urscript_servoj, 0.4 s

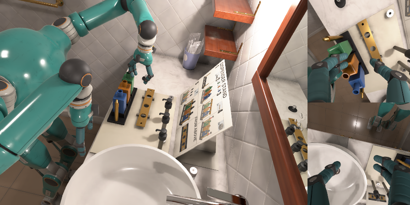R joints 101 88 -41 123 -62 110 141, 369 -262 220, -1 1 -100, -28 96 1, 79, tips 0 -53 145, 12 43 146, -12 43 146. L joints 130 68 -88 108 -65 90 38, 448 157 167, -6 3 -100, 88 -47 -7, 52, tips 0 35 145, 12 -34 147, -12 -34 146. Torso joints 413. Base. Camera 584 -647 773, -5 73 -68, 98 18 12
servoj([1.7610, 1.5282, -0.7118, 2.1381, -1.0794, 1.9147, 2.4556]) # right
rq_move(95) # right
set_thumb([0.000, -0.053, 0.145]) # right
set_index([0.012, 0.043, 0.146]) # right
set_middle([-0.012, 0.043, 0.146]) # right
servoj([2.2774, 1.1867, -1.5355, 1.8783, -1.1266, 1.5794, 0.6573]) # left
rq_move(151) # left
set_thumb([0.000, 0.035, 0.145]) # left
set_index([0.012, -0.034, 0.147]) # left
set_middle([-0.012, -0.034, 0.146]) # left
set_torso([0.413])
set_base([0.000, 0.000, 0.0000])

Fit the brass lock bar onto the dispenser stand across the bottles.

servoj([1.9714, 1.3125, -1.0281, 1.9484, -1.2020, 1.8221, 2.2212]) # right
rq_move(157) # right
set_thumb([0.000, -0.039, 0.146]) # right
set_index([0.012, 0.025, 0.147]) # right
set_middle([-0.012, 0.025, 0.147]) # right
servoj([2.1972, 1.0543, -1.6132, 1.7392, -1.2217, 1.4290, 0.9304]) # left
rq_move(150) # left
set_middle([-0.012, -0.034, 0.147]) # left
set_base([0.000, 0.000, 0.0001])
